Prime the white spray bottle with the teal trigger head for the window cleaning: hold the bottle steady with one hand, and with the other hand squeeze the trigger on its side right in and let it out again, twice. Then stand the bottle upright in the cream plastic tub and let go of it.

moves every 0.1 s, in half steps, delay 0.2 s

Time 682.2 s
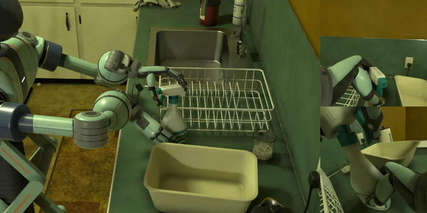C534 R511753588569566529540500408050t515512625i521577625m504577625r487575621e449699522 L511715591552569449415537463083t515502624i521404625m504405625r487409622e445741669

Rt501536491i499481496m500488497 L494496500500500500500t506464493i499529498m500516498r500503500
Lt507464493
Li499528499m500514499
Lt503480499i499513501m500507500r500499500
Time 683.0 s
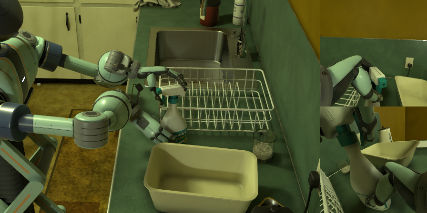C534 R511753588569566529540500408050t515511625i521577626m504577625r487575621e449699522 L511716591553569450415538463078t513498625i521404625m504405625r487410622e445741669

L498498501t498494501m500501500r500498500
Lt498497501i500498500m500497500r500494500
Lt499503500i500494499m500492500r500490500
Rt500535492 Lt500507499i500492499m500488500r500491500
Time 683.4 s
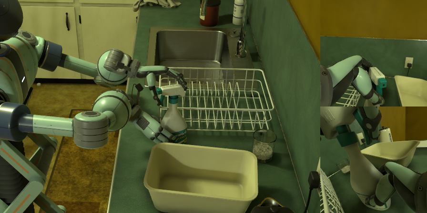C534 R511753588569566530540500408050t515512625i521577626m504577625r487575621e449699522 L510715591552569449415537463084t514502625i521402625m504404625r487407622e445741669

Lt500508498m500493500r500492500
Lt501506498i500498500m500498500r500495500
Lt501503499
Lm500501500
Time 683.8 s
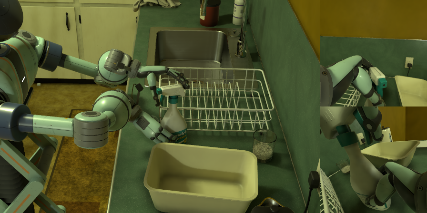C534 R511753588569566530540500408050t515511625i521577626m504577625r487575621e449699522 L511715591552569450415537463096t514510624i521394624m504393625r487396622e445741669

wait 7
Lt500492501i500503501m500504500r500503500
Lt500488501i500507501m500507500r500507500
Lt500486501i500510501m500510500r500510500
Lt500494501i500499500m500510500r500511500
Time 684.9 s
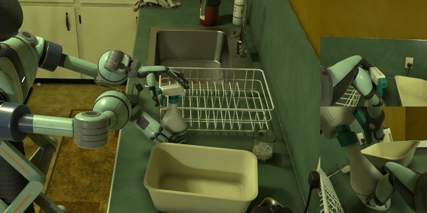C534 R511753588569566530540500408050t515511625i521577626m504577625r487575621e449699522 L511715591552569450415537463096t515508624i521397625m504396625r487396622e445741669

Lt500500501i500497499m500511500r500511500
Lt500489501i500502500m500501500r500502500
Lt501470500i499515503m500504500
Lt502453495i499523503m500508500
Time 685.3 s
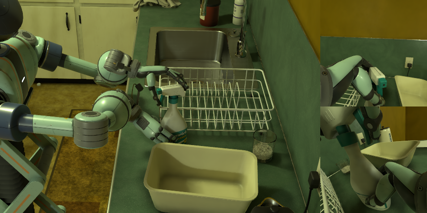C534 R511753588569566530540500408050t515511625i521577626m504577625r487575621e449699522 L511715591552569450415537463088t515505624i521397625m504405625r487409622e445741669

Lt503451493i499526503m500511500
Lt505457492i499525501m500512499
Lt506459492i499525501
Lt507459492
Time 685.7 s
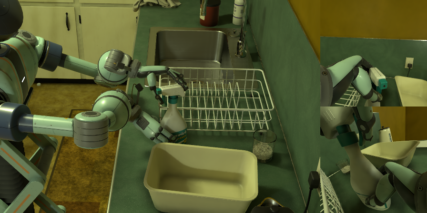C534 R511753588569566530540500408050t515511625i521577626m504577625r487575621e449699522 L511715591553569450415538463074t512494625i522402627m504408626r487406622e445741669

Lm500513499
Lt503480499i499510502m500507500
Lt499500500i500500501m500501500
Lt500501500i500500501m500499500r500499500
Li500502501
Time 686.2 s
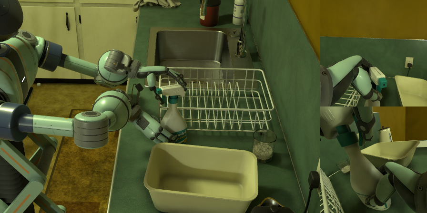C534 R511753588569566530540500408050t515511625i521577626m504577625r487575621e449699522 L511715591552569450415537463071t513493625i522405627m504407625r487406622e445741669

Lt499495500i500503500r500498500
Lt498494501i500503501m500499500r500498500
Lt498496501i500501500m500496500r500495500
Lt499503501i499498499m500492500r500492500
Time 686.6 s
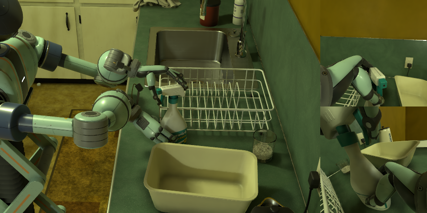C534 R511753588569566530540500408050t515511625i521577626m504577625r487575621e449699522 L511715591552569449415537463085t514502624i522400626m504405625r487405622e445741669

Lt500507499i499496499m500490500r500492500
Lt500508498i499495498r500493500
Lt501506498i499494498m500497500
Lt501503500i499494498r500499500
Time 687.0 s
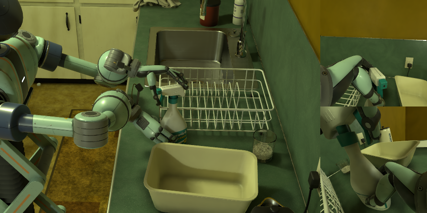C534 R511753588569566530540500408050t515511625i521577626m504577625r487575621e449699522 L511715591552569449415537463094t514507624i522399626m504397625r487397622e445741669

hold
Lt501499501i500499500
Li501502501
hold
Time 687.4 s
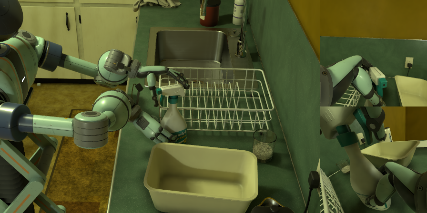C534 R511753588569566530540500408050t515511625i521577626m504577625r487575621e449699522 L511715591552569450415537463096t515513623i521392623m504394625r487394622e445741669

hold
L487486511
L475470520
L465454534
L456444545
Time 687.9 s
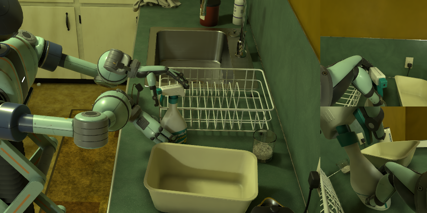C534 R511753588569566530540500408050t515511625i521577626m504577625r487575621e449699522 L510714591552569450415537463096t515511623i521394624m504394625r487394622e445741670

L454442554
L457448562e499478542
L460454567i500501500e495480550
R496496499 L464456572
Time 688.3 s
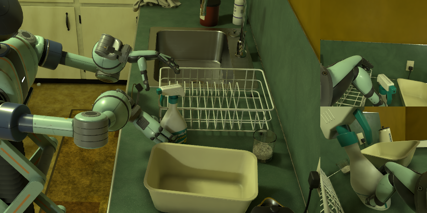C534 R511753588569566530540500408050t515511625i521577626m504577625r487575621e449699522 L502704601552569450415537463096t515511623i521394624m504394625r487394622e446736674

R497478499 L467458573
R497454499 L467458573
R498420501 L463458575
R494396502 L460456573
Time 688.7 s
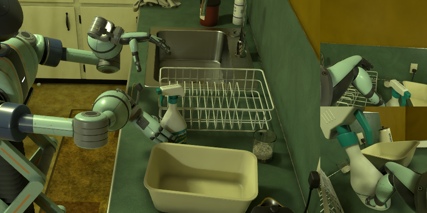C534 R511753588568567529540500408050t513512624i520577626m504577626r487576621e449699521 L495695616552569449415537463096t515511623i521396624m504394625r487394622e444732685

R492386502 L461456575e478482555
R495390497t504535492i500483496m501488497 L464458572502500499500e467466575
R503396489500504500500 L471466560e463464577
R509404474500508500500 L478476543e466474559
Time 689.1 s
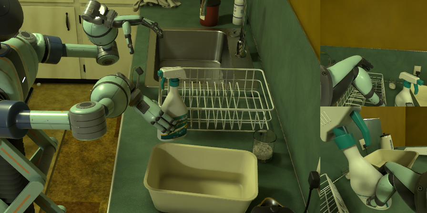C534 R511734588568567529540500408050t511511624i520576626m503577626r487576621e447689520 L488686632552569449415537463096t515511623i521395624m504394625r487394622e441727696

R516428451500514500500t505535492 L486486521e481488527
R525452427501518497500 Le494504508
R531478413502522499500
R534488409500524500500
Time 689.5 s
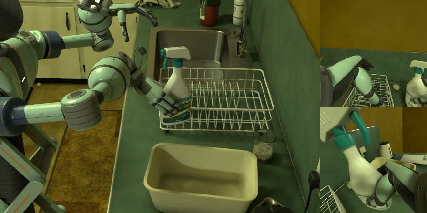C534 R513715583570567525534500406050t512511624i521576626m504577626r487576621e444679517 L484681642552569450415538463096t515511623i521395624m504394625r487394622e435720709

R533492412499524498500t506536492i500482496
R531494413499524498500
R531494413499524498500
R531494413499524498500
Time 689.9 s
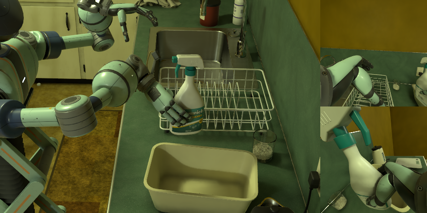C534 R521713563573567514518500402050t513511624i521576626m504577626r487576621e441679510 L484681642552569450415537463096t515511623i521395624m504394625r487394622e435720709

R531498413500524500500
R532504414500524500500
R525526427499520498500
R517552442499516498500
